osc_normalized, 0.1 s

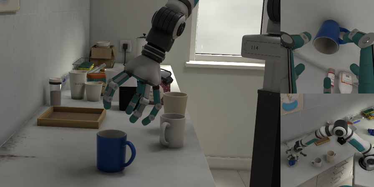R 750 -64 160, 38 -20 -90, 79 57 20, 106, tips 0 -61 147, 57 -18 147, 36 49 147, -36 49 147, -57 -18 147. Camera 1503 757 429, -69 -70 -20, -72 69 4

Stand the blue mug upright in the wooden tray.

[0.000, 0.000, 0.000, 0.000, 0.000, 0.000, -0.35, 0.000, 0.000, 0.000, 0.000, 0.000, 0.000, 0.000, 0.000, 0.000, 0.000, 0.000, 0.000, 0.000, 0.000, 0.000]
